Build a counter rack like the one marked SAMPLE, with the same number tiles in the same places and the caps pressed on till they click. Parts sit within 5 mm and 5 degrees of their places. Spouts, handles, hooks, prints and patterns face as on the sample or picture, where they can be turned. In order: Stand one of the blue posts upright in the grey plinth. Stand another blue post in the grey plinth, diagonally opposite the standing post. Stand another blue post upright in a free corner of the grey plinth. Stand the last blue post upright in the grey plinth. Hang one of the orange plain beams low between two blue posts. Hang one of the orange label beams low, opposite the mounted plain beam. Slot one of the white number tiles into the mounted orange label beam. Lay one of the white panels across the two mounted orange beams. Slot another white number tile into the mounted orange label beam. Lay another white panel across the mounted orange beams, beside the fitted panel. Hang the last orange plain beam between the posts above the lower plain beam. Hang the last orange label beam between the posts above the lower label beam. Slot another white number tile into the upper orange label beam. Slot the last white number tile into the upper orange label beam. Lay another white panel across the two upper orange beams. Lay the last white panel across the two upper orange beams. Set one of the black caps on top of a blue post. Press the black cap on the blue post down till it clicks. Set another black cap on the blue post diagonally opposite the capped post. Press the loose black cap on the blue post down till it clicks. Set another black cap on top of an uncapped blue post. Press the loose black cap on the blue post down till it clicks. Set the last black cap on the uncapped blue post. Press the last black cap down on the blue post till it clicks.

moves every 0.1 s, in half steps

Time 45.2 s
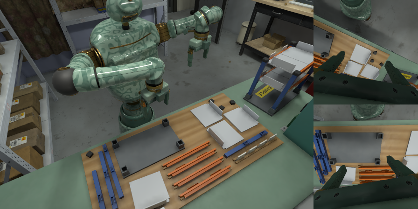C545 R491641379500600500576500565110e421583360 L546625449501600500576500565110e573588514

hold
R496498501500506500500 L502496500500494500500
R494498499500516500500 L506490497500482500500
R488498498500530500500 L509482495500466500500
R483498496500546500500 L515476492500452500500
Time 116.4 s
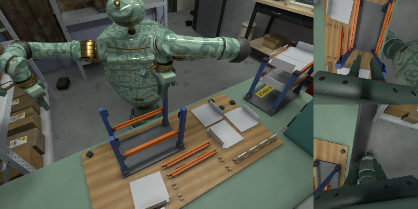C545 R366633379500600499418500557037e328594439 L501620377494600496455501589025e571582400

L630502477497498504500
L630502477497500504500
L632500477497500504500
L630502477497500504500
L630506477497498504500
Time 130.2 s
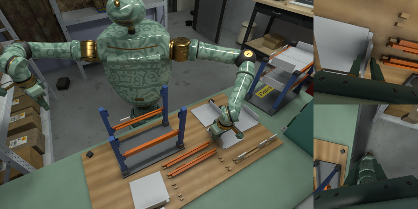C545 R366633379500600499418500557037e328594439 L568697378495599510411500454025e598612433

hold
L500498500500500500500
hold
hold
hold
L500492500
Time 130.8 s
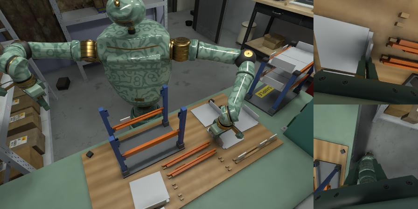C545 R366633379500600499418500557037e328594439 L567697378495599510412500453005e598612433

L498480500
L492454499
L484430498
L467406494
L452390490
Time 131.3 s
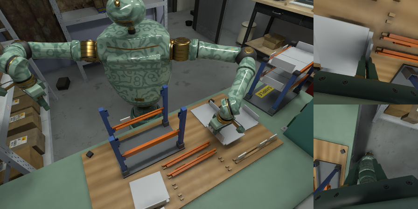C545 R366633379500600499418500557037e328594439 L564683377495599510412500453005e598610434

L444382487
L442380487
L440378488500502500500e485460460
L440378490e482454456
L440380490e474446457
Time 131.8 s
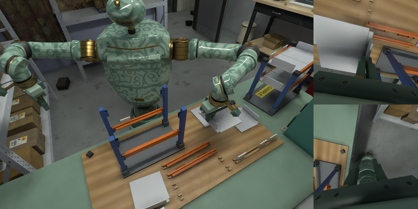C545 R366633379500600499418500557037e328594439 L549651374496599509411501454005e595601426

L442382489e470446454
L442382487e464442452
L438388488
L426408485
L411434481
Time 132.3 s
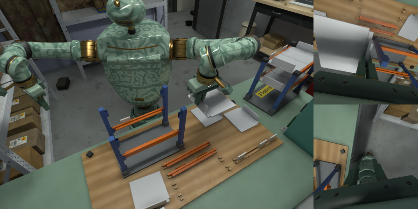C545 R366633379500600499418500557037e328594439 L532622370496599510412501453005e585586414

L392466476
L378488474500502500500
L373500472
L371502472
L369502473
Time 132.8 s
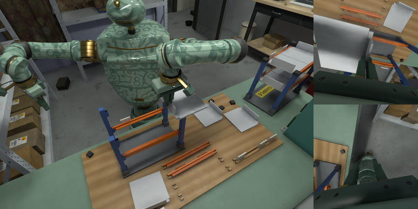C545 R366633379500600499418500557037e328594439 L500618363496599510411501454005e562580394

L369500473
L369500473
L371502472
L373504472
L380508475
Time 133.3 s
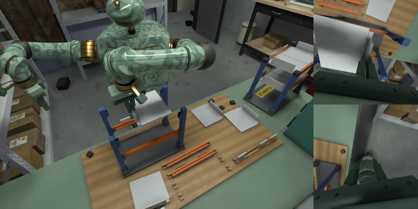C545 R366633379500600499418500557037e328594439 L466618356496599510411501454005e531578384

L403524480
L433544484
L468570490
L493586495
L504592498
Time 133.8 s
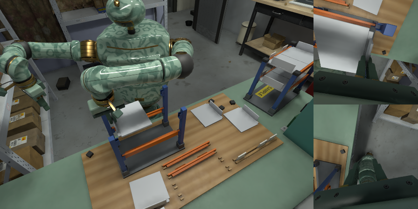C545 R365633379500600499418500557037e328594439 L450630353496600509411501454005e516586381

L504590498
L498582498498502498500
L494568497496502499500
L491548495496500497500
L494530497496500497500
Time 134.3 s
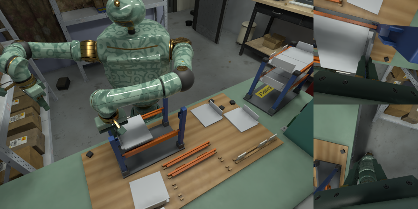C545 R366633379500600499418500557037e328594439 L449652352497600507411500455005e517598378

L498512498
L500502500
hold
L500498502
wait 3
L500496502
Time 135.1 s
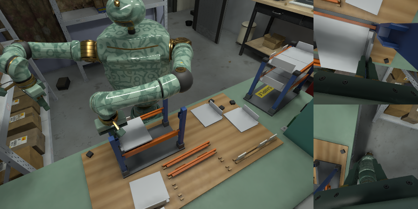C545 R366633379500600499418500557037e328594439 L448654352497600506411500455005e516599378

hold
hold
hold
L498500500500498500500
L496502501
L496506501
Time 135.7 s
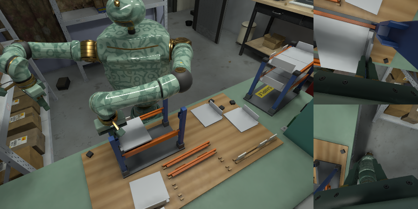C545 R366633379500600499418500557037e328594439 L447654352497600506411500454005e516599378

L496508501
L498508500
L500506502
L501504504
L501502504502500500500
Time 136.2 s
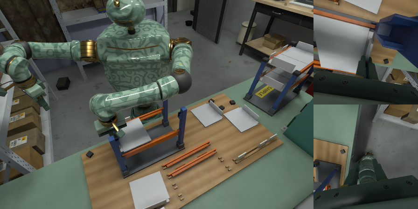C545 R366633379500600499418500557037e328594439 L447656352497600506411500454005e515600378

L500504502504498501500
L500506502504498501500
L500506500504500501500
L502504500504500501500
hold
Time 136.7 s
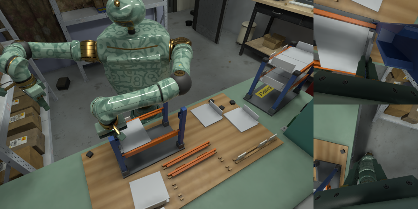C545 R366633379500600499418500557037e328594439 L447658352495599509411500454005e515602378

L500500500500500500500
hold
L500500502
hold
hold
